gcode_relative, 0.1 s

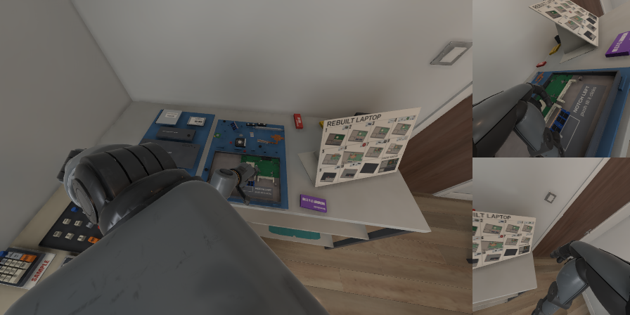R 581 -242 430, 0 0 -100, 100 0 0, 96, tips 17 -13 122, 29 106 123, 6 107 125, -18 107 121. L 347 254 43, 13 4 -99, -97 -19 -13, 31, tips 17 -14 110, 27 -79 111, 6 -43 75, -13 -40 67. Base. Head 48 55. Camera 99 53 661, 39 43 -82, 74 -68 0

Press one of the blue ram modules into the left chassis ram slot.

T2 G91 G1 X1.5 Y2.0 Z0.3 A0.1 B-0.8 C6.0 S31.3
